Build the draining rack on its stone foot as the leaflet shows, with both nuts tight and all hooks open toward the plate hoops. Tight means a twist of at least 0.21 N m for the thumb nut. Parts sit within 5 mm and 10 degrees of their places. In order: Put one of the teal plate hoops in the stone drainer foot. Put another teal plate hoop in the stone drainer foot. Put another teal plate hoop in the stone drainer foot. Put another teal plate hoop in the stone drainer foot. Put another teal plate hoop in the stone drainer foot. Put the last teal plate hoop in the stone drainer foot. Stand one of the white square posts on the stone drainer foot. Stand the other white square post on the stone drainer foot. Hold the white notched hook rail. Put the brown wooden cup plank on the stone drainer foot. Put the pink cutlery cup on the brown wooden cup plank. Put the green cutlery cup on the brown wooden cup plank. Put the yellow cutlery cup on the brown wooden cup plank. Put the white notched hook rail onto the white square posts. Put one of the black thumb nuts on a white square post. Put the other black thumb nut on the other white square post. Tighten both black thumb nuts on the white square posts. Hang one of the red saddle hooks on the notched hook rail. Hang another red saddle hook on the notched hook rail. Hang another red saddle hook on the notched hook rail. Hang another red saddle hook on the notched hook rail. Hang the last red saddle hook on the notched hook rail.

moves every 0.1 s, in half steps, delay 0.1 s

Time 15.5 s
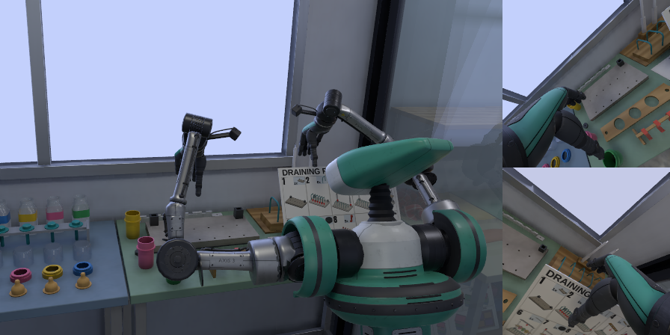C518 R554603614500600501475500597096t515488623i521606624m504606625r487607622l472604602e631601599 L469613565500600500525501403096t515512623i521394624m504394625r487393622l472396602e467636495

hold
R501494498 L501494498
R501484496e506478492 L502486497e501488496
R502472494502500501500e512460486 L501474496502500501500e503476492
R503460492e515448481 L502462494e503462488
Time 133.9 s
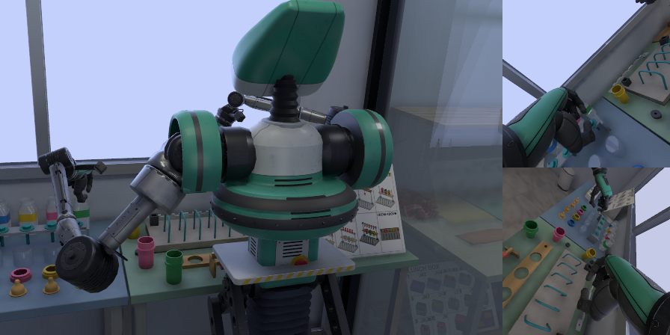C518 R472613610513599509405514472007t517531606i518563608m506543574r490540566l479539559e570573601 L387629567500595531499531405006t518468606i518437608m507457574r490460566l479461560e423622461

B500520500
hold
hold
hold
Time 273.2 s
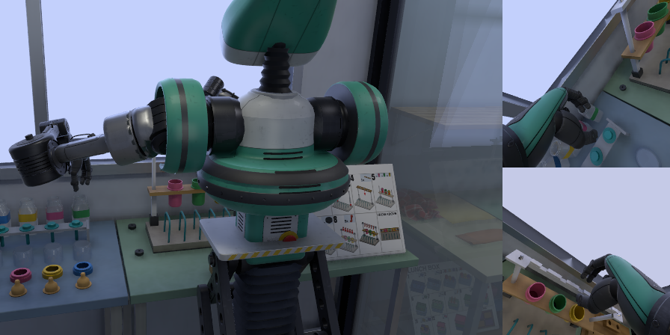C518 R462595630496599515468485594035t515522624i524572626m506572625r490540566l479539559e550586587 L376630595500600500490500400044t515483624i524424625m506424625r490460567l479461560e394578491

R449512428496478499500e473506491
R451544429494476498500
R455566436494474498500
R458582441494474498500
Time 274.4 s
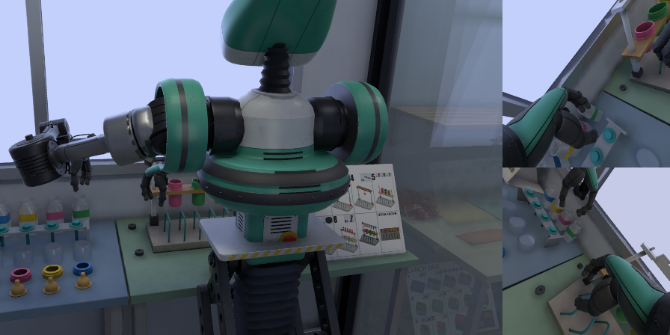C518 R434642589498600503423496563044t515517624i524576626m507577625r490540566l479539559e539600574 L376630595500600500490500400044t515483624i524424625m506424625r490460567l479461560e394579491

R464588449498478499500e470476502
R473582462498482499500e472490490
R480572474498486499500
R490558483
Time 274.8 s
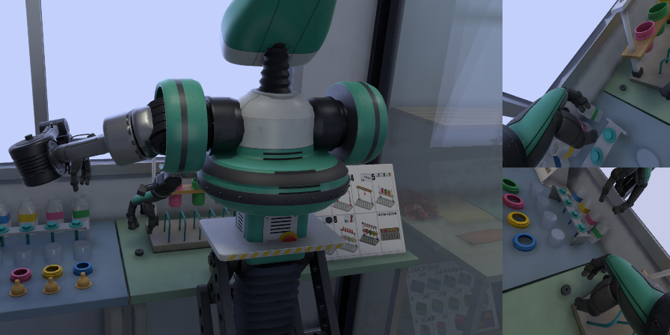C518 R428658580499600502415498553044t515517624i524576626m507577625r490540566l479539559e535597573 L376630595500600500490500400044t515483624i524424625m506424625r490460567l479461560e394578491

R496546493
R500532500
R501518502500500500500
R500508500
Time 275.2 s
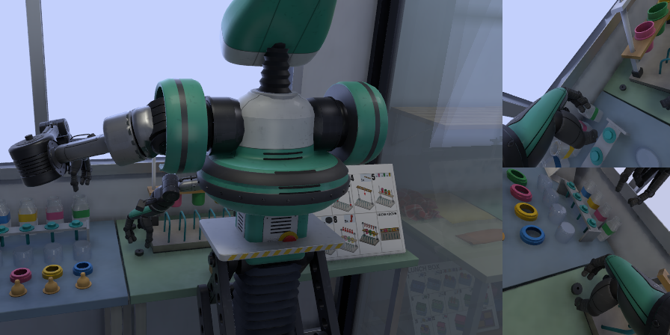C518 R427667579499600501414498551044t515517624i524576626m507577625r490540566l479539559e532600569 L376630595500600500490500400044t515483624i524424625m506424625r490460567l479461560e394578491

hold
hold
hold
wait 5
R500504500
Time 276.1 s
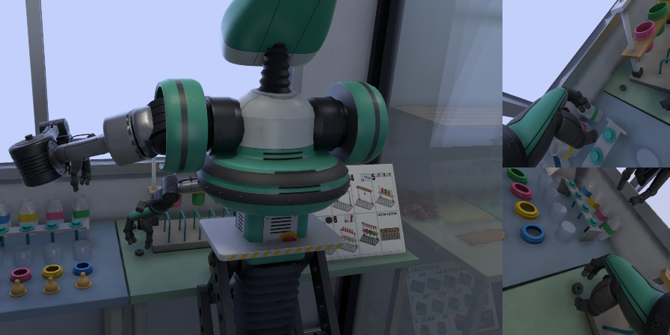C518 R427668579499600501414499551044t515517624i524576626m507577625r490540566l479539559e532600569 L376630595500600500490500400044t515483624i524424625m506424625r490460567l479461560e394578491

R499508502499500502500t500501500i500499500m500499500
R499516502
R499522502
R500524500
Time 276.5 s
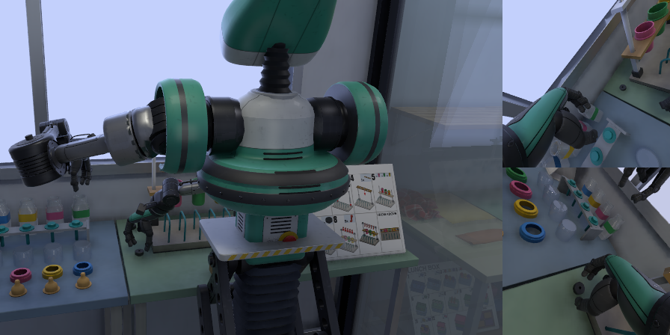C518 R427671579499600501414498551042t515518624i524575626m507576625r490540566l479539559e531601567 L376630595500600500490500400044t515483624i524424625m506424625r490460567l479461560e394578491

R500520500
R500514500
R500508500
R501504498
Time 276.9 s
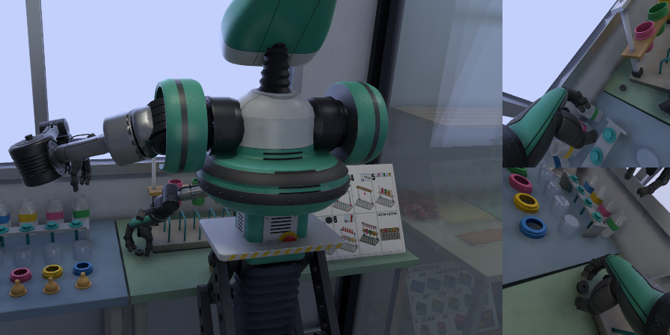C518 R427674579498600501414498551042t515518624i524575626m507576625r490540566l479539559e530602566 L376630595500600500490500400044t515483624i524424625m506424625r490460567l479461560e394578491

hold
hold
R499498502498500499500t500503500i500497500m500498500
Rt500505500i500494500m500496500
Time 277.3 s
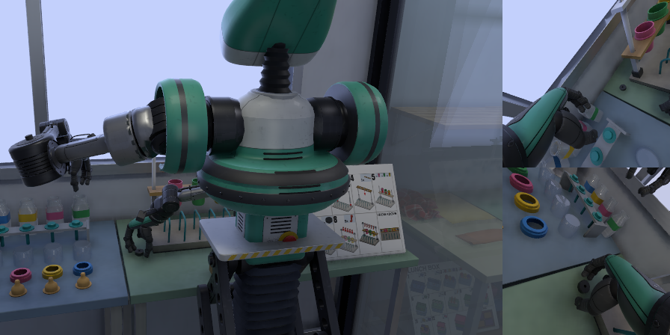C518 R427675579499600501414498551041t515519624i524574626m507575625r490540566l479539559e530602566 L376630595500600500490500400044t515483624i524424625m506424625r490460567l479461560e394578491

R500500500t500505500m500496500
Rt500504500i500494500m500496500
Rt500504500i500494500m500496500
Rt500504500i500494500m500496501
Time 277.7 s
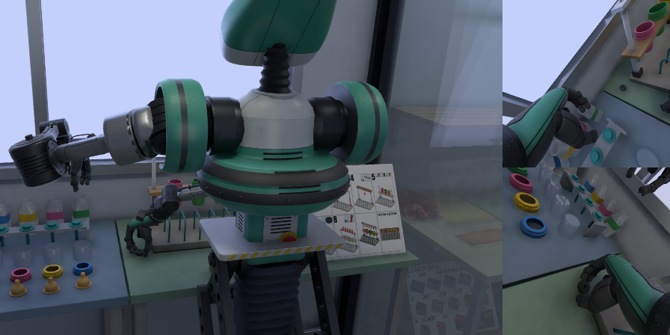C518 R427675579499600500414499551030t515524624i524568626m507571625r490540566l479539559e530602565 L376630595500600500490500400044t515483624i524424625m506424625r490460567l479461560e394578491

Rt500504500i500494500m500496501
Rt500505500i500494500m500495500
Rt500500499i499499500m500494500
Ri499500499m500494499
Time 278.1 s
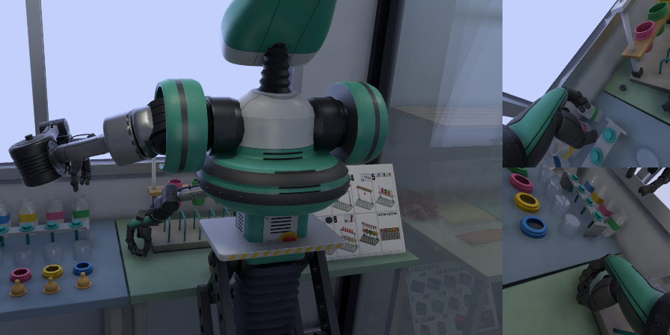C518 R427675579499600500414499551022t515526625i524562626m507565626r490540566l479539559e530602565 L376630595500600500490500400044t515483624i524424625m506424625r490460567l479461560e394578491

Rt500506499i499496499m500498499
Rt501512498i499493498m500499498r500501498l500501498
Rt500510499i500495499r500500497l501500497
Rt501510498i499495499m500497499r500500497l501500497
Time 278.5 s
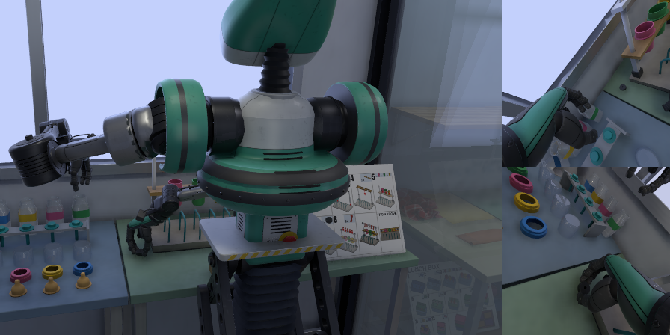C518 R427675579499600500414499551021t515527624i524561626m507565625r490540564l479539558e530602566 L376630595500600500490500400044t515483624i524424625m506424625r490460567l479461560e394578491

Ri499494499r500500497l501500498
Ri499494498m499496499r500500497l501500498
Rm499495498r500500497l500500498
R502498501t502510498i499494498r500500497l500500498
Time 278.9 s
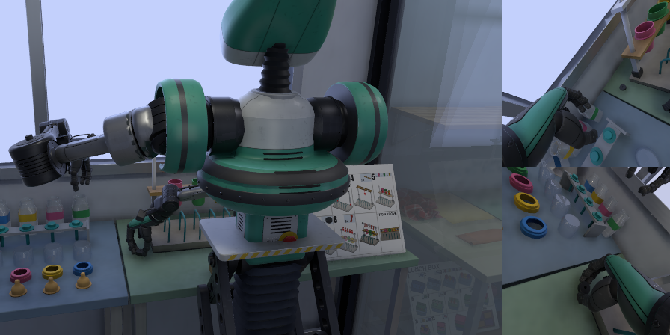C518 R427675579499600500414499551020t515528624i524561626m506565625r490540561l479539555e530602566 L376630595500600500490500400044t515483624i524424625m506424625r490460567l479461560e394578491

R502492501r500501497l500500498
R500484500l500501498
R500470500m500496499r500501498
R500458500r500501498l500501499e509486521
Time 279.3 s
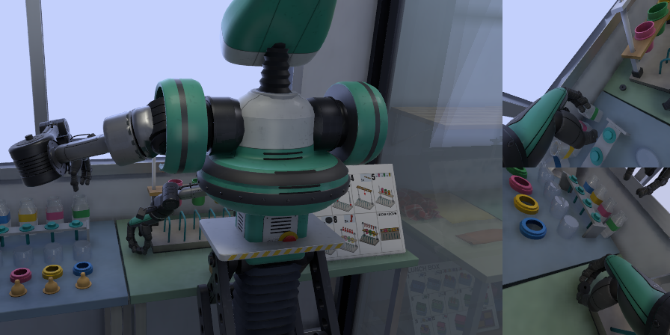C518 R427671579499600500414499551020t515528625i524561626m506564625r490541558l479540552e531601567 L376630595500600500490500400044t515483624i524424625m506424625r490460567l479461560e394578491

R500458500
R500468500
R498482499t501510497i499493498r499502499l500501499
R500494500
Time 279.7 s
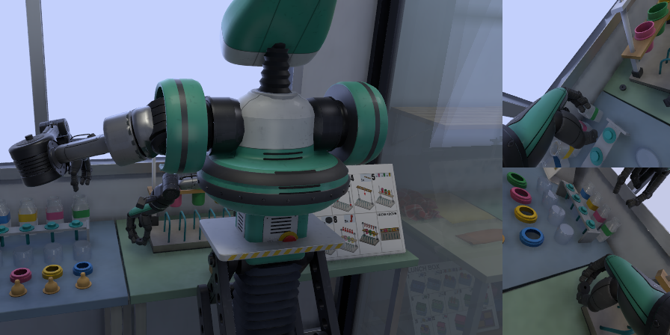C518 R427665579499600500414499551020t515528625i524561626m506565625r490542556l478541551e532599570 L376630595500600500490500400044t515483624i524424625m506424625r490460567l479461560e394578491

hold
hold
R507488506
R513472512
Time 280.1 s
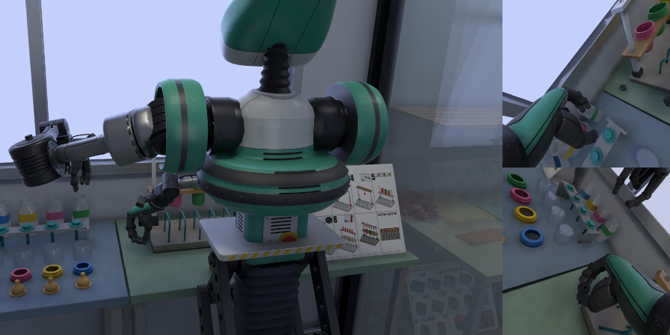C518 R427664579499600500414499551020t515528624i524560626m506564625r490543556l478542551e533599571 L376630595500600500490500400044t515483624i524424625m506424625r490460567l479461560e394578491

R526450526500502500500
R538432535500504500500
R550420546500506500500t501512498i498493498e552472547
R558416553500506500500t501513497m500495498e557466549
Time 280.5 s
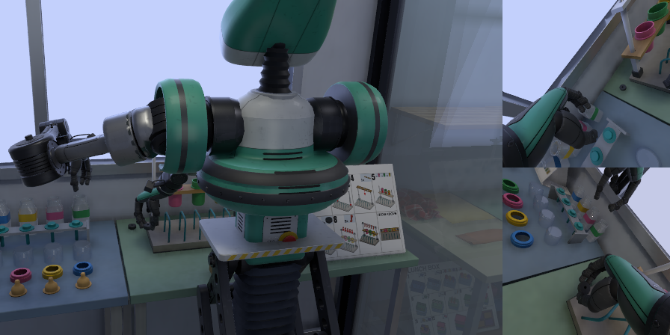C518 R433653585498600501415498553020t515528624i524560626m506564625r490543556l478542551e539597576 L376630595500600500490500400044t515483624i524424625m506424625r490460567l479461560e394578491

R563416558501506498500
R567420559499504498500i498492497
R568422562499504498500
R570422562501506498500
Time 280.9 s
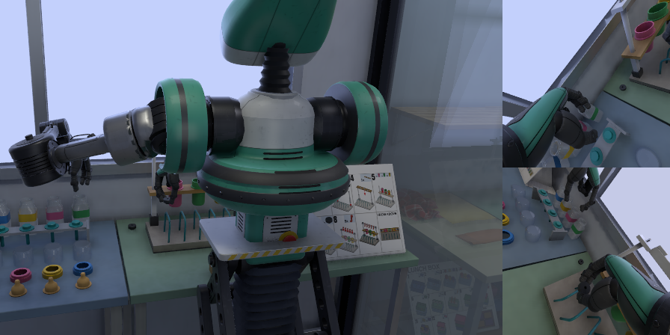C518 R448633599498600501418498557020t515528624i523560626m506564625r490543556l478542551e555589587 L376630595500600500490500400044t515483624i524424625m506424625r490460567l479461560e394578491

R570422562500506500500
R570422564498506499500e560458522
R570422564499506498500
R568420564501506498500
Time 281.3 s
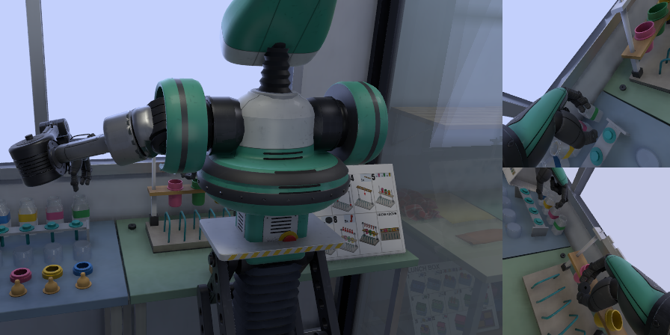C518 R463617613498600501420498560020t515528624i523560625m506564625r490543556l478542551e568581592 L376630595500600500490500400044t515483624i524424625m506424625r490460567l479461560e394578491

R570422562501506498500
R570424562498504499500
R568424562498504499500
R570428564500506500500
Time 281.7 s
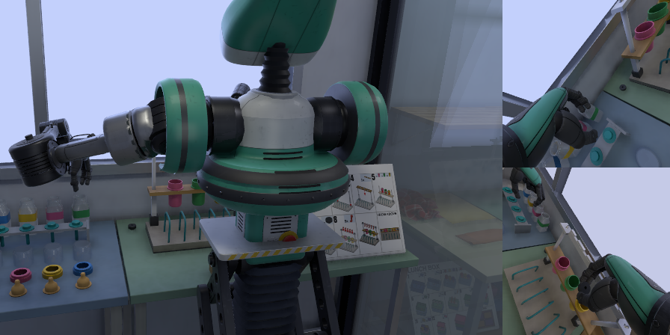C518 R477600626499600501422498563020t515528624i523560625m506564625r490543556l478542551e578574593 L376630595500600500490500400044t515483624i524424625m506424625r490460567l479461560e394578491

R574442565501506498500
R575460566501506498500e540474496
R572486565500506500500e539484494
R565506559500504500500
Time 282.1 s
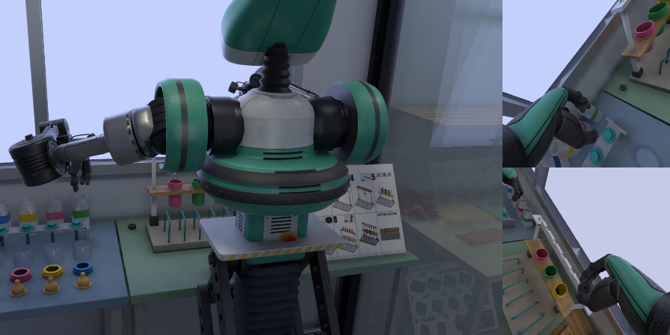C518 R493591640499600501425498567020t515528624i523560625m506564625r490543556l478542551e586569593 L376630595500600500490500400044t515483624i524424625m506424625r490460567l479461560e394578491

R547522542
R527526524500502500500
R512524509
R503516503
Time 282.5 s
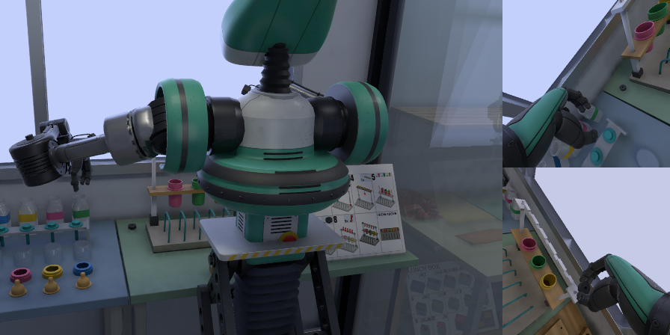C518 R500596647499600501426498568020t515528624i523560625m506564625r490543556l478542551e590570592 L376630595500600500490500400044t515483624i524424625m506424625r490460567l479461560e394578491

R500508500
hold
hold
hold
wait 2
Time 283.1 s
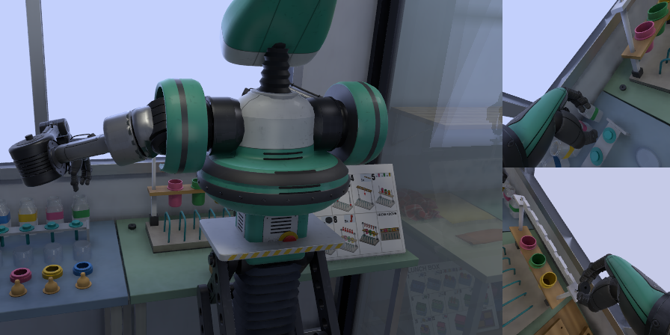C518 R500597647499600501426498568020t515528624i523560625m506564625r490543556l478542551e590571591 L376630595500600500490500400044t515483624i524424625m506424625r490460567l479461560e394578491

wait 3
R499502498
R499506496
R499512496
R501514496
R501512498
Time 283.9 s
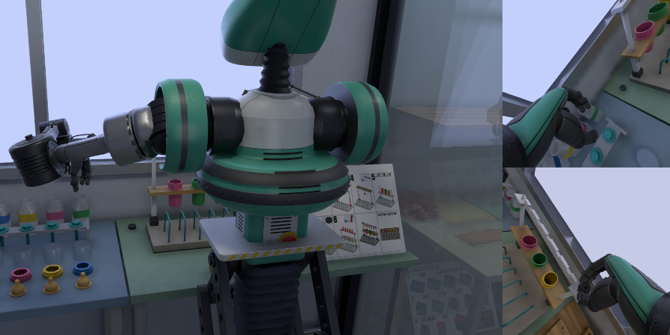C518 R499600646499600501426498568020t515528624i523560625m506564625r490543556l478542551e591572591 L376630595500600500490500400044t515483624i524424625m506424625r490460567l479461560e394578491

R499508502
R499506504
R499506502
R502508501
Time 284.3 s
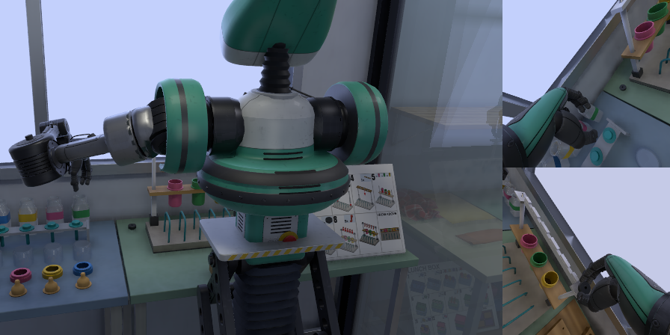C518 R499601646499600501426498568019t515528624i523560625m506564625r490543556l478542551e591572591 L376630595500600500490500400044t515483624i524424625m506424625r490460567l479461560e394578491

R502510501t501512497m500496499
hold
hold
R500502500
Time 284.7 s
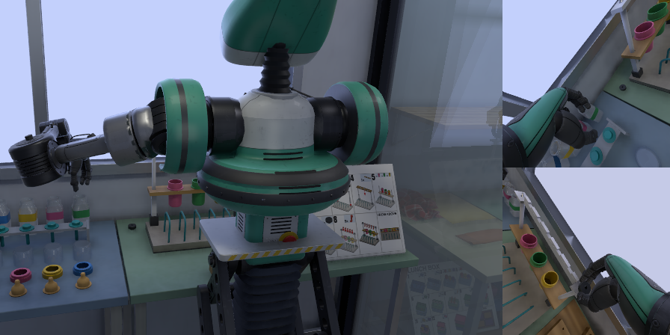C518 R499601646499600502426498568020t514528624i523560625m506564625r490543556l478542551e591572591 L376630595500600500490500400044t515483624i524424625m506424625r490460567l479461560e394578491

R500494500
R500488500
R500484500
R500488500
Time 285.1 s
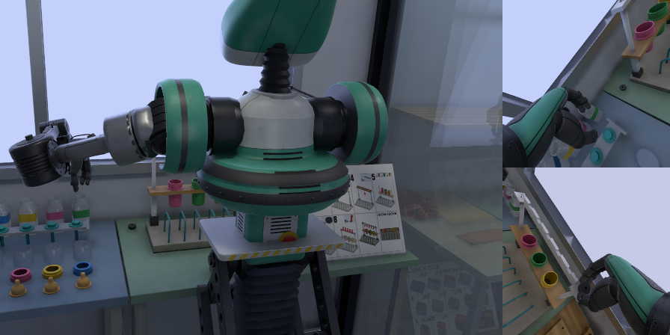C518 R499599646499600501426498568020t514528624i523560625m506565625r490543556l478542551e590572591 L376630596500600500490500400044t515483624i524424625m506424625r490460567l479461560e394578491

hold
hold
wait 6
R501504496
R502508494
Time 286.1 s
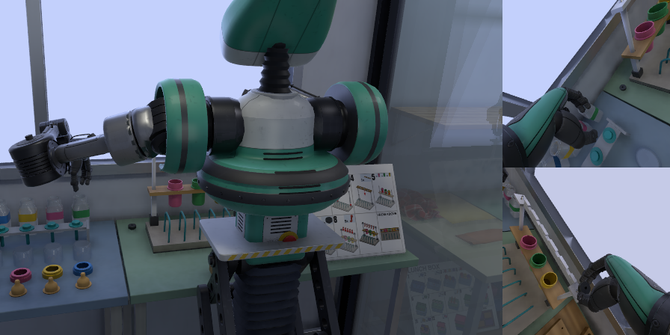C518 R499598646499600501426498568020t514528624i523560625m506565625r490543556l478542551e591572591 L376630595500600500490500400044t515483624i524424625m506424625r490460567l479461560e394578491

R503510497
R502510499
R501508502
R501508502
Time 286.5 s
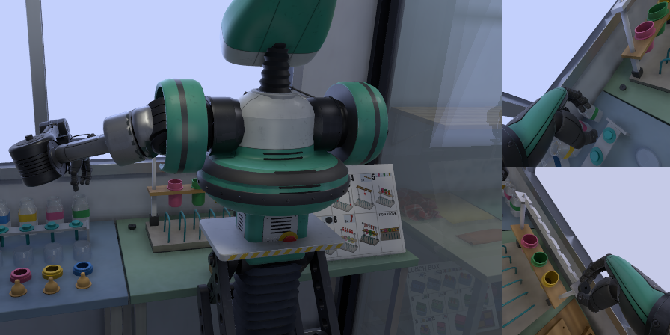C518 R500600646499600501426498568020t514528624i523560625m506565625r490543556l478542551e591572591 L376630595500600500490500400044t515483624i524424625m506424625r490460567l479461560e394578491

R499508502
R500510500
hold
R500502500t502509498i499494498m500498499
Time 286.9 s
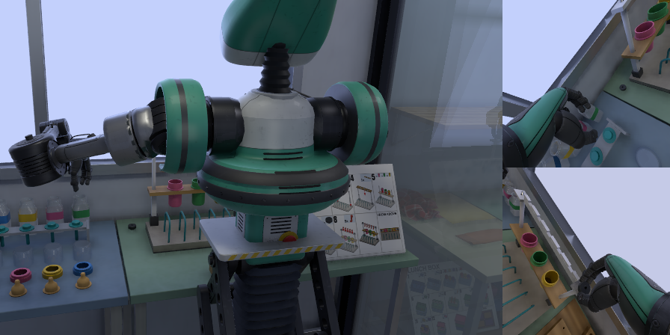C518 R500602646499600501426498568020t514528624i523560625m506565626r490543556l478542551e591573590 L376630595500600500490500400044t515483624i524424625m506424625r490460567l479461560e394578491

Rm500497499
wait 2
R500502500
hold
R500504500500512500500t501511498i499493498
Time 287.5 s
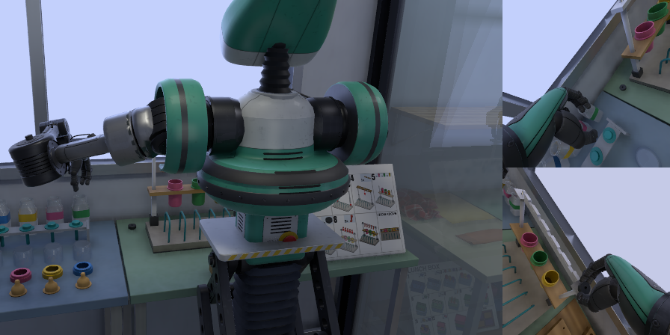C518 R500602646499600501426498568020t515527624i523560625m506565625r490543556l478542551e591573590 L376630595500600500490500400044t515483624i524424625m506424625r490460567l479461560e394578491

R500504500500530500500t501512497i499492498m500496499
R499502502500550500500t502513497
R501502502501566498500
R499502502501576498500m500495498e463496513
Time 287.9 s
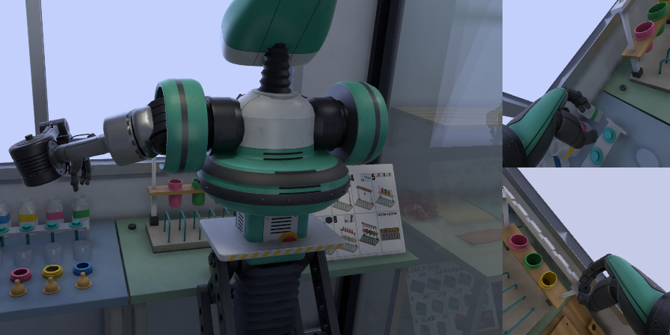C518 R500602646499600501446498584020t514528624i524560626m506565626r490543556l478542551e588573591 L376630595500600500490500400044t515483624i524424625m506424625r490460567l479461560e394578491

R499502502501584498500
R501502502500588500500
R501502502500588500500
R501502502501582498500e427492511
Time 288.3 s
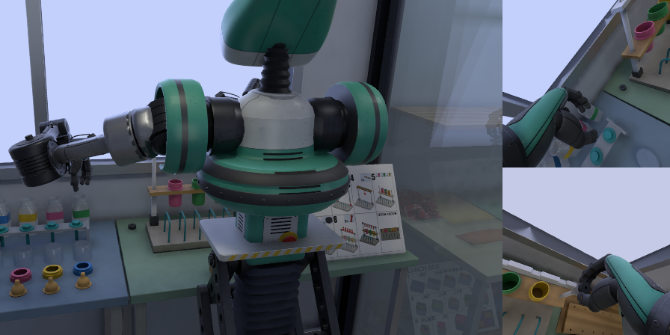C518 R500602647500600501496499600019t514528624i524560626m506565625r490543556l478542551e580573593 L376630595500600500490500400044t515483624i524424625m506424625r490460567l479461560e394578491

R500502500501572496500
R500502500501554498500t504512497m500496499
R502502501501536498500
R502502501501522498500t502506499i499497499m500498499
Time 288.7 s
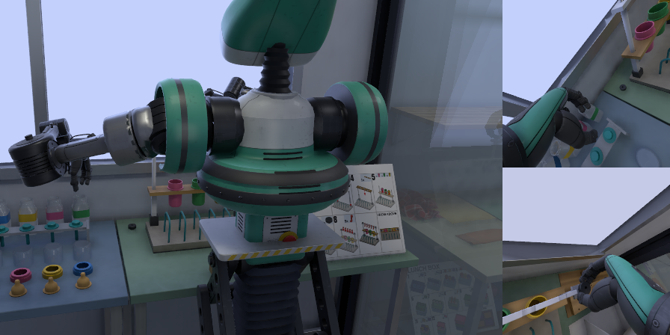C518 R500602647500600501548499588020t514528624i524560626m506565625r490543556l478542551e565572595 L376630595500600500490500400044t515483624i524424625m506424625r490460567l479461560e394578491

Rt499500500i500499500m500500499
Rt499499500i500501500m500501500
Rt500499500i500502500m500502500
Rt500498500i500502500m500502500
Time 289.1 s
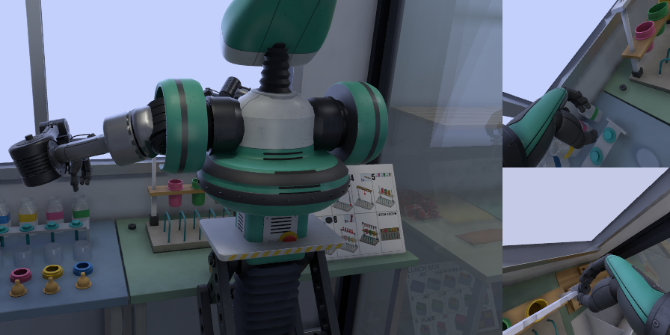C518 R500602647501600501554498584023t513526625i524561626m506566625r490543556l478542551e564572594 L376630595500600500490500400044t515483624i524424625m506424625r490460567l479461560e394578491

Rt500497500i500503500m500503500
Rt501492500i500512500m500508500r500499502l500499501
Rt501494500i500511500m500506500r500498506l501498505
Rt501498500r500499504l501499504
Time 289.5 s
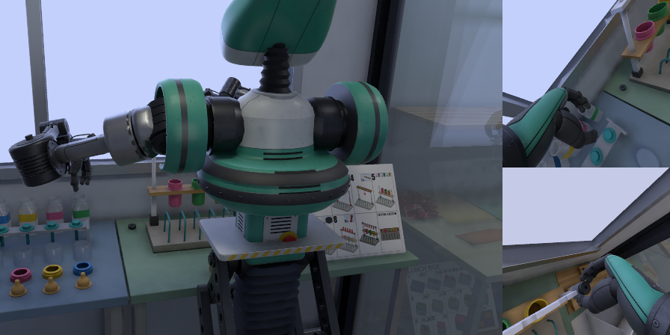C518 R500603647501600501554498584035t514521625i524569626m507572625r490542557l478541552e564572594 L376630595500600500490500400044t515483624i524424625m506424625r490460567l479461560e394578491

Rt501501500r500499503l501498504
Rr501498504l501498503
hold
Rr500499503l500500502
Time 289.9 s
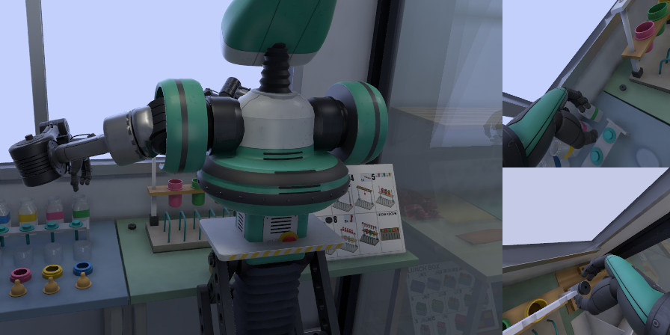C518 R500603647501600501554498584038t515520625i524574626m507574625r490540562l479538557e564572594 L376630595500600500490500400044t515483624i524424625m506424625r490460567l479461560e394578491

hold
Rr500501501
Rr500501501l500501501
hold
R500494500 L505504503
R500488500 L512510509
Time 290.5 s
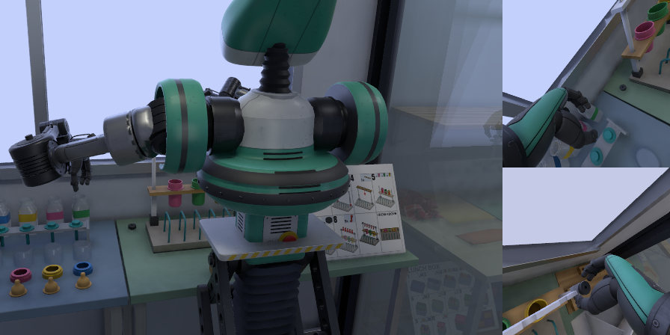C518 R500602647501600501554498584038t515520625i524574626m507574625r490540566l478539559e564572594 L376630596500600500490500400044t515483624i524424625m506424625r490460567l479461560e394579492

R500480500500498500500 L527522522
R502472501500494500500 L543536534502498501500
R502472501500486500500 L558548545
R502478501500476500500 L567556551500496500500
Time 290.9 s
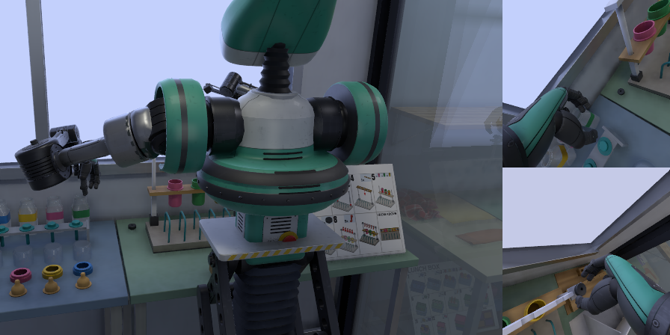C518 R500597647501600502549498587038t515520625i524574626m507574625r490540566l478539559e565570595 L385638603500600500491500400044t515483624i524424625m506424625r490460567l479461560e396583497

R500484500500470500500 L572560557499496502500
R500490500498466499500 L572562557501496502500
R500494500498464501500 L570560554502496501500e534530551
R500496500499464502500 L565560551502496501500
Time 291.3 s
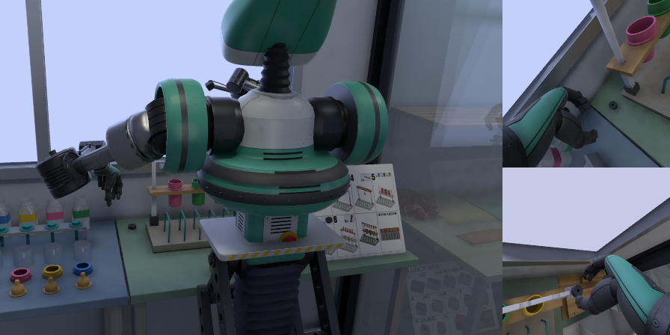C518 R500595647501600501527499596038t515520625i524574626m507574625r490540566l478539559e571570595 L399651615499600500494500400044t515483624i524424625m506424625r490460567l479461560e403591508

R501496498500464500500 L555558542
R501496498500462500500 L542558530501498502500
R500496500500464500500 L524552519
R502496501500470500500 L511544507
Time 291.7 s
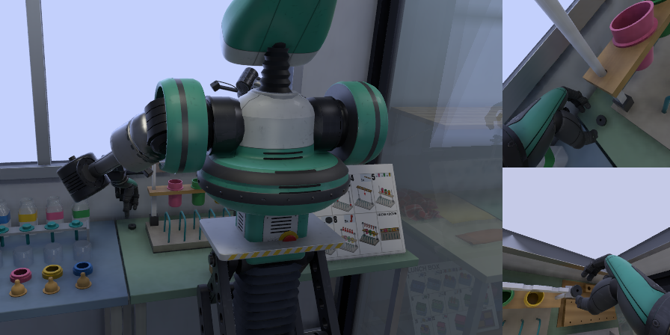C518 R500594647501600502500498600038t515520625i524574626m507574625r490540566l478539559e577570594 L408663622498600500495500400044t515483624i524424625m506424625r490460567l479461560e410597516

R500498500500476500500e521494497 L502532501
R500498500499484502500 L500522500
R501498498499492502500 L500512500
hold
